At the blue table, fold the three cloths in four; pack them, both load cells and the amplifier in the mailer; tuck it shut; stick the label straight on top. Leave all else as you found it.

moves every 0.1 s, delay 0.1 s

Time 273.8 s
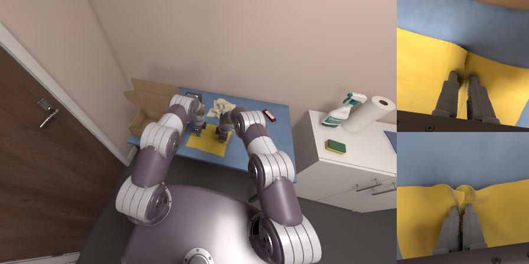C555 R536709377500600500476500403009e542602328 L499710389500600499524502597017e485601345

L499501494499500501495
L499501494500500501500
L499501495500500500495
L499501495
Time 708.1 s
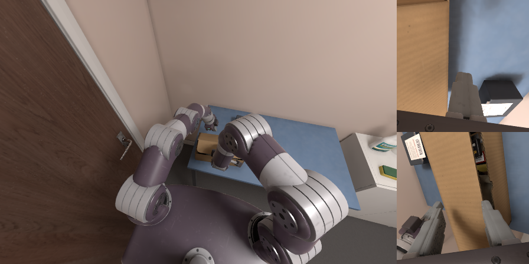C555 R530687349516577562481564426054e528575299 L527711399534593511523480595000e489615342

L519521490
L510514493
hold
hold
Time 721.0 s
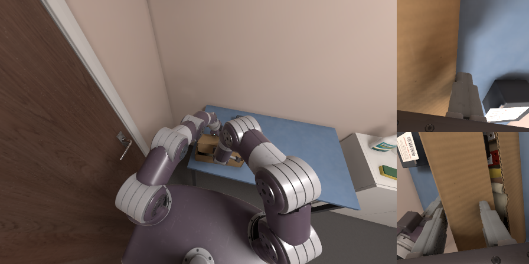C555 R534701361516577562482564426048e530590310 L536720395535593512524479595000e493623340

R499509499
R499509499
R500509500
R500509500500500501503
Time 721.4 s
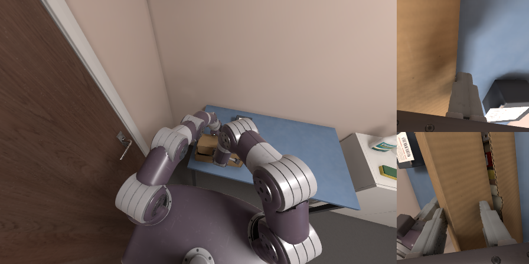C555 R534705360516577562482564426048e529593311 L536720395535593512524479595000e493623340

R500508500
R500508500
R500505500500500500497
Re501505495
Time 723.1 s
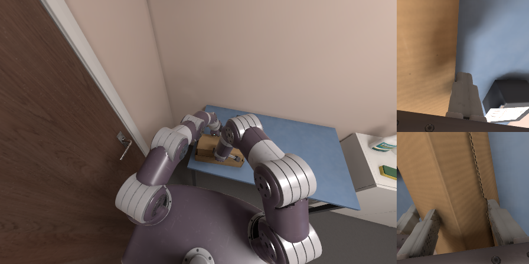C555 R533710357511590543478544413070e532591314 L536721394535593511524480595000e493623339

R499506494
R499507495
R499508495
R499508495
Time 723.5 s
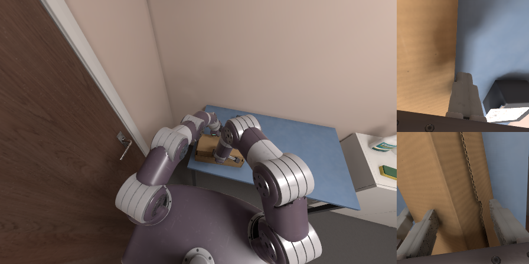C555 R532712355511591541478542412075e532593314 L536721394535593511524480595000e493623339

R499507496
R500504497
hold
hold
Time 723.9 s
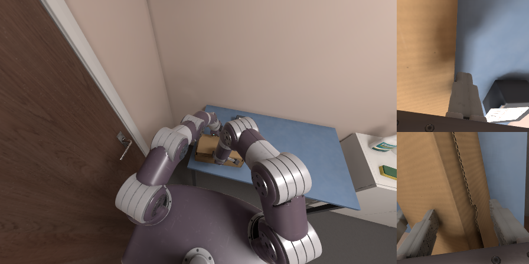C555 R532715354511590541478543412075e531596314 L536721394535593511524480595000e493623339

R500504497
R500507496
R499508496
R499507497
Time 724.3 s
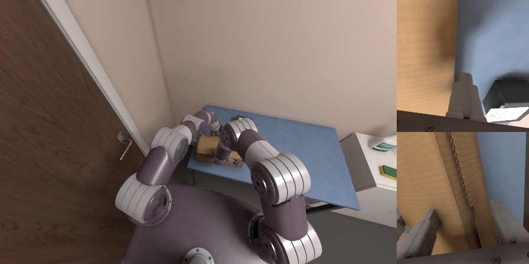C555 R532716354511591541478542412075e531597314 L536721394535593511524480595000e493623339

hold
hold
hold
R500503499
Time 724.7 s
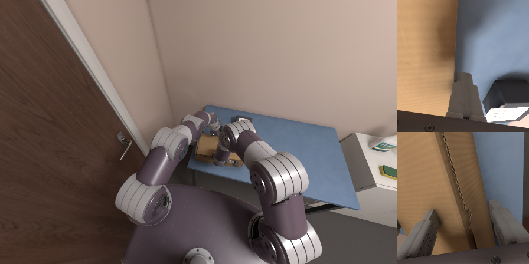C555 R532718353511591541478542412074e531599314 L536721394535593511524480595000e493623339

R500505499
R500504499
hold
hold
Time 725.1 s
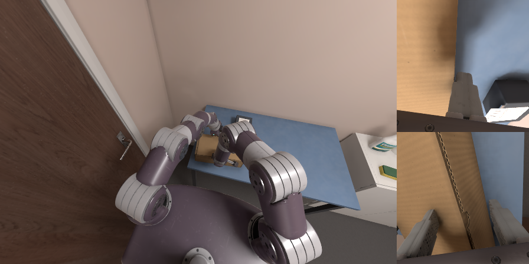C555 R532720353511591541478542412074e531600314 L536721395535593511524480595000e493623339

R500502499
R500504499
hold
hold
hold
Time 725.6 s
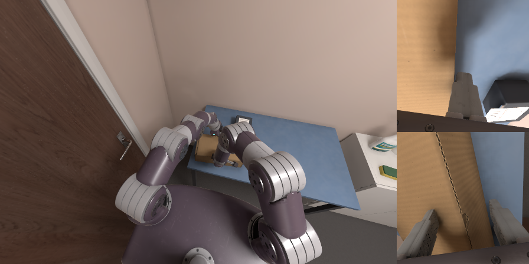C555 R532721353511591541478542412074e531601314 L536721395535593511524480595000e493623339

R500501499
R500503499
hold
hold
hold
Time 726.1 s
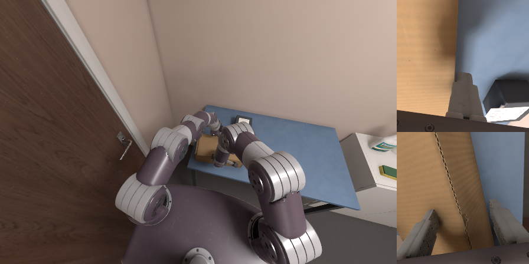C555 R532721354511590542478543412075e530602315 L536721395535593511524479595000e493623340

R501488499499500500497 L500490500
R501473499499500500494 L500481500
R506466500502499500494e510470489 L500476499
R513468499504499501494 L499477498
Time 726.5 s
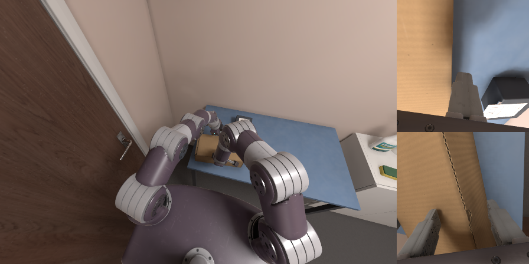C555 R532716353511590541478543412068e531597313 L536717395535593512524479595000e493619339

R521472498507499501494 L496478498
R526475499509499500494 L492481498
R528477499510498500494 L486484497
R528477499510498501494 L483486497
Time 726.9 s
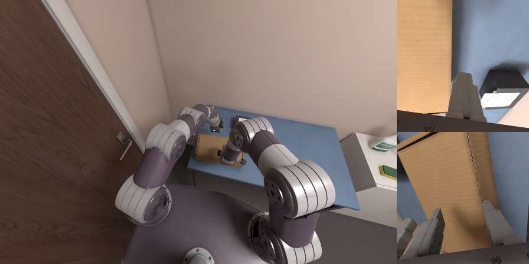C555 R540705353509586550479550416056e538588308 L535709395535593512524479595000e492611339

R529480499511498501494 L482486496
R530485500511498501494 L481486496
R532492501510497501494 L481486496
R534499502510496501494 L482487496
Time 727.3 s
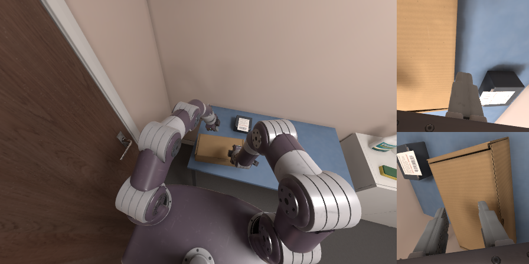C555 R550697353506579561481561423044e549584303 L528704394535593512524479595000e488603338

R534502503510496502494 L482487497
R534502504511496502494 L481487496
R534501503511496502495 L481486496
R534501502510495502493 L481486496
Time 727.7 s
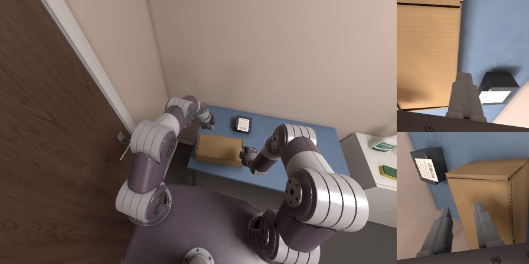C555 R565697355501570571483571431032e564589302 L521698393535593512524479595000e483597337

R534502502510495502500 L482486496
R532502503510496501500 L483488496
R520500501 L489492497
R507499499502500500500
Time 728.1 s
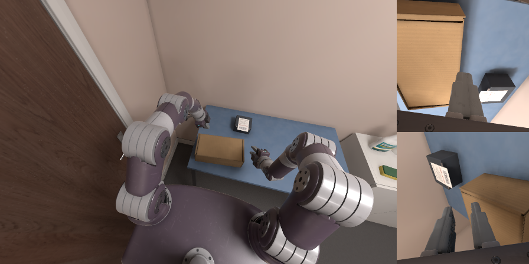C555 R581698357493557582486581443025e580597300 L512692391535593512524479595000e478591336

hold
hold
hold
hold
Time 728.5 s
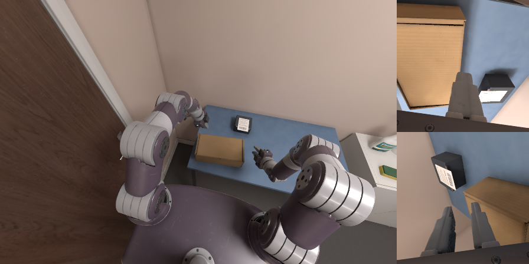C555 R583698357493555583486582444025e582598299 L511692391535593511524479595000e478590336

hold
Re500500501 L499498499e499502499
Re499501499 Le499502498
R499498500e499501498 Le499503498
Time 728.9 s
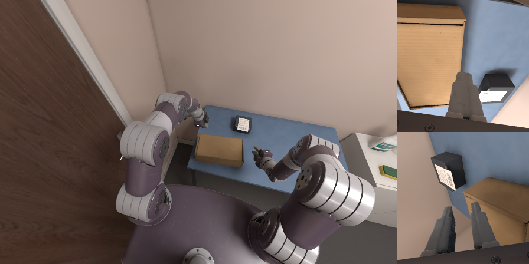C555 R583698357493556583486582444025e582598299 L511692391535593511524480595000e478590335

Re499501498 Le500503499
Re500501499 Le500502499
hold
hold
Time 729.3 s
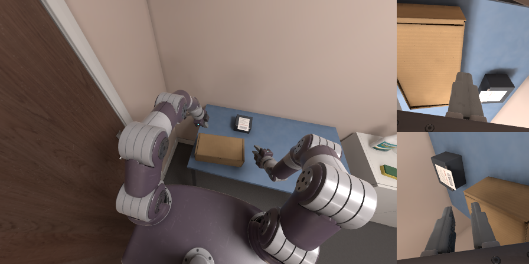C555 R583696357493556583486582444025e581596298 L511689391535593511524480595000e477589335

hold
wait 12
R499501499
R499505499e500506500 L499498499e500502499
R500509499e500510500 Le499503498
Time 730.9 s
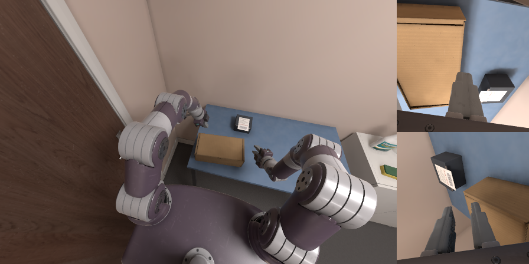C555 R583696357493556583486582444025e581596298 L511689391535593511524480595000e477589335

R500511499e500513500 Le499505497
R500513499e500515500 L500498499e499505497
R499516499e500518501 Le499505497
R499518499e500520501 Le499505497
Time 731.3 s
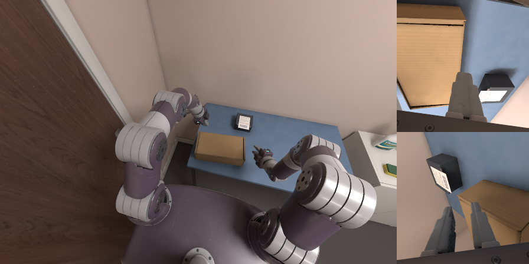C555 R583697357493555583486582444025e581596298 L511684391535593511524479595000e477585333

R499518499e500519501 Le499505497
R499514499e500516501 Le499505497
R500510499e500512501 Le499505498
R500509499e500510500 Le499504498
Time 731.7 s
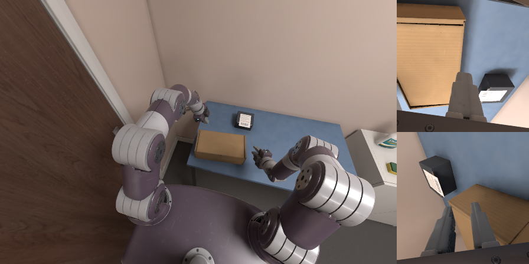C555 R583699357493555583486582444025e581598298 L511679391535593511524479595000e477582332

R500508499e500510500 Le499504499
R499507499e500509501 Le499504499
R499506499e500507501 Le499504499
R499506499e500507500 Le499503499
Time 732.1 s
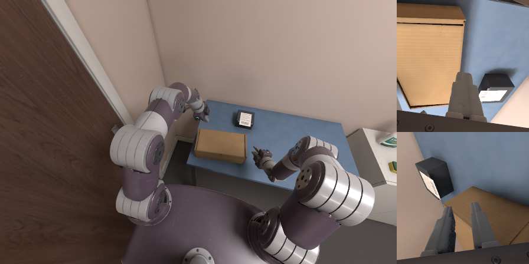C555 R583699357493555583486582444025e581599299 L511675391535593511524479595000e476580331

R500505499e500507500 Le499503499
R500504499e500506500 Le500503499
R499503499e500505501 Le500503500
R499502499e500504501 Le500502500
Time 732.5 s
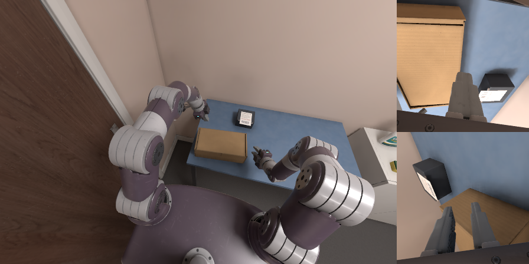C555 R583699357493555583486582444025e581599298 L511673391535593511524479595000e476579330

R499502499e500504500 Le500502500
R500502499e500504500 Le500502500
R500502499e500504501 Le500502500
Re500503501 Le500502500
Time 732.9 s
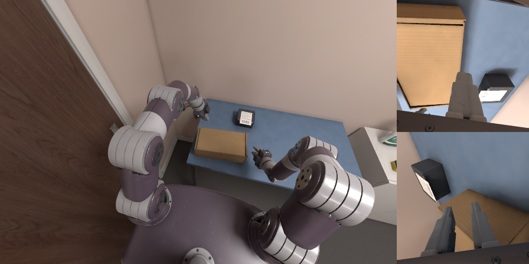C555 R583699357493555583486582444025e581599298 L511672391535593511524479595000e476578330

R499502499e500504501 Le500502500
R499502499e500504501 Le500502500
R499502500e500504500 Le500502500
R500502500e500504500 Le500502500
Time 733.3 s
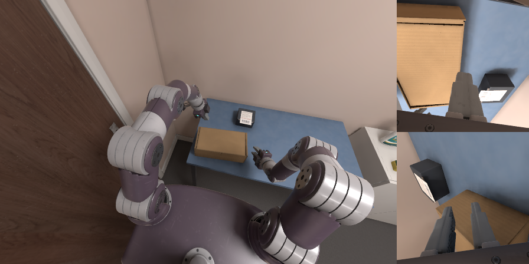C555 R583699357493555583486582444025e581599299 L511671391535593511524479595000e476578329

R500501499e500503500 Le500502500
R500501498e500502499
R499502499e500503501 Le500502500
Re500503500
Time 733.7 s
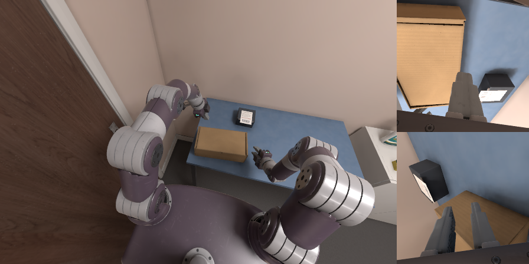C555 R583699357493556583486582444025e581599298 L511670391535593511524480595000e476577329

R499502499
R500501499
hold
hold
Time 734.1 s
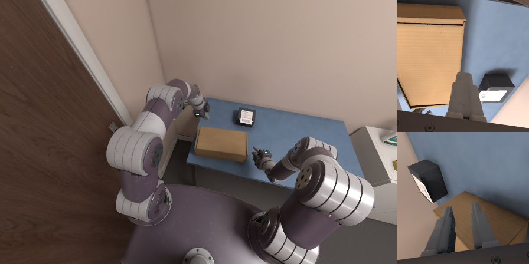C555 R583700357493555583486582444025e581600298 L511670391535593511524480595000e476577329

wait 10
B502500500
B511500500
B524500500
B532500500
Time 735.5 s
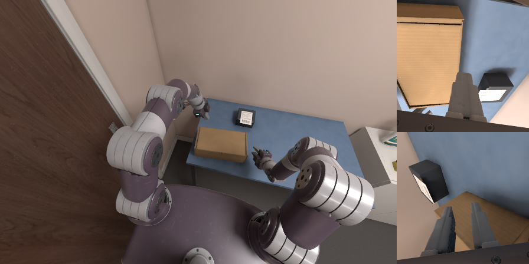C555 R583699358493555583486582444025e581600299 L511669392535593512524479595000e476577330

B530500500
B518501500
hold
hold
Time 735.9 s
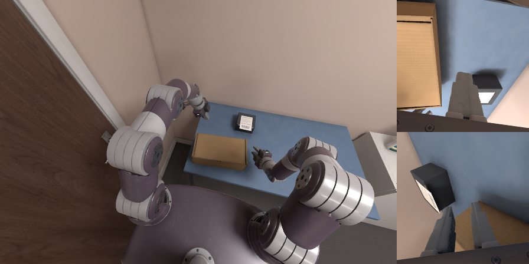C556 R582701355493556582486581443025e580600294 L510671389534593510524481595000e475577325

hold
hold
hold
hold
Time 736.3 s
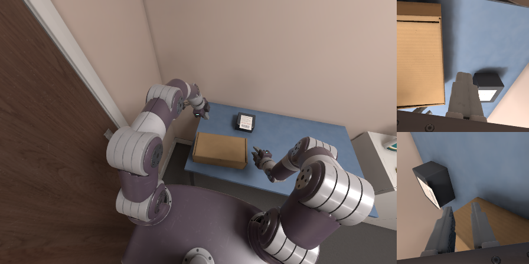C555 R583699358493555583486582444025e581600300 L511669392535593512524479595000e476577330

hold
hold
hold
hold
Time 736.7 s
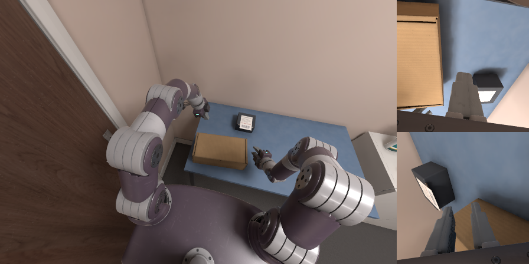C555 R583700357493555583486582444025e581600298 L511670391535593511524479595000e476577329

R503500506505498500500
R506500512509495500500
R507500514511494499500
R507499513512494499500
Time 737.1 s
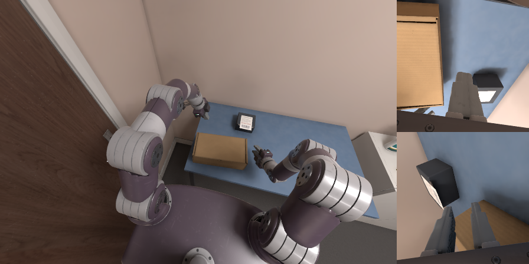C555 R584700359490550586488585449025e583603298 L511670391535593511524480595000e476577329

R507499513512495499500
R507499513512495500500
R506499513512494500500
R506500512512494499500
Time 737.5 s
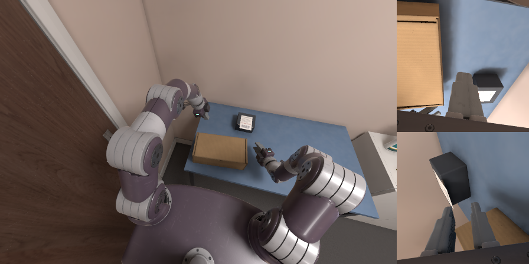C555 R587700366482533593492593465025e587613298 L511670391535593511524479595000e476577329

R507500512512495499500
R506499513512495499500
R504499514511495499500
R501500515510495499500
